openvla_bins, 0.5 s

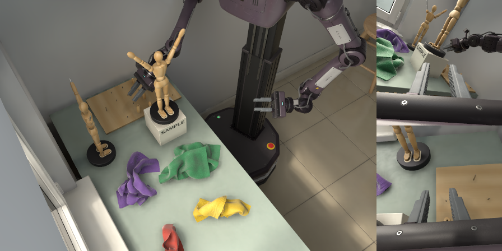R -247 -132 1709, -63 73 26, -56 -66 49, 31. L 297 -90 1647, -99 -1 -12, -2 -98 17, 30. Base. Camera 2207, -2 -58 -82

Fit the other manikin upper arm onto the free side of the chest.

137 132 154 131 133 132 71 128 128 128 128 128 128 69 128 128 128
